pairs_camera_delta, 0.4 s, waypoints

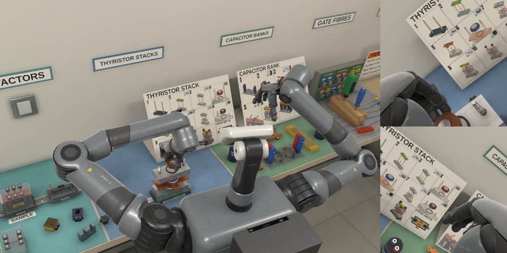R 285 -67 1416, -7 78 62, -39 -59 70, 96, tips 17 -13 122, 29 106 124, 6 107 125, -18 107 121. L -62 130 1356, -7 78 62, 49 57 -66, 37, tips 17 -19 123, 26 -72 125, 6 -73 125, -13 -42 57. Base. Camera 1126, 7 -78 -62

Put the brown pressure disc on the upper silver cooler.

R: position x=+0 y=+0 z=+0 | L: position x=-3 y=+7 z=+15 rotation rx=+0.1 ry=-0.7 rz=+0.1 grip=-15 thumb thumb_x=+1 thumb_y=-11 thumb_z=-2 index index_x=+0 index_y=+4 index_z=-1 middle middle_x=+0 middle_y=+5 middle_z=-1 ring ring_x=+0 ring_y=-1 ring_z=-1 | base forward=+0 left=+0 turn_left=+0.0
